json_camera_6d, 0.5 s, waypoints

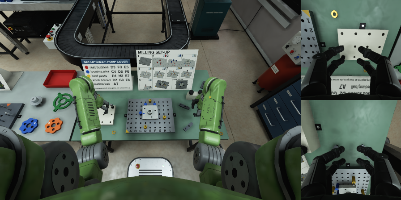R 292 66 779, 0 50 87, 4 86 -50, 29, tips 18 -23 147, 18 23 147, -18 23 146, -18 -23 147. L -305 62 768, 0 50 87, -100 0 -1, 34, tips 18 25 147, 18 -25 147, -18 -25 147, -18 25 147. Base. Head 0 60. Camera 816, 0 -50 -87
{"right": {"position": [0.292, 0.066, 0.779], "rotation": [0.999, -0.036, 0.020, 0.041, 0.865, -0.500], "gripper": 0.029, "thumb": [0.018, -0.023, 0.147], "index": [0.018, 0.023, 0.147], "middle": [-0.018, 0.023, 0.146], "ring": [-0.018, -0.023, 0.147]}, "left": {"position": [-0.305, 0.062, 0.768], "rotation": [0.007, 0.868, -0.497, -1.000, 0.004, -0.006], "gripper": 0.034, "thumb": [0.018, 0.025, 0.147], "index": [0.018, -0.025, 0.147], "middle": [-0.018, -0.025, 0.147], "ring": [-0.018, 0.025, 0.147]}, "base": [0.000, 0.000, 0.000], "head": [-0.001, 1.046]}

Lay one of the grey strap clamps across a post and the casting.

{"right": {"position": [0.262, 0.150, 0.804], "rotation": [0.808, -0.509, 0.297, 0.590, 0.698, -0.406], "gripper": 0.030, "thumb": [0.018, -0.023, 0.147], "index": [0.018, 0.023, 0.147], "middle": [-0.018, 0.023, 0.146], "ring": [-0.018, -0.023, 0.146]}, "left": {"position": [-0.304, 0.062, 0.768], "rotation": [0.009, 0.869, -0.494, -1.000, 0.006, -0.007], "gripper": 0.034, "thumb": [0.018, 0.026, 0.146], "index": [0.018, -0.025, 0.147], "middle": [-0.018, -0.025, 0.147], "ring": [-0.018, 0.024, 0.147]}, "base": [0.000, 0.000, 0.000], "head": [-0.001, 1.045]}
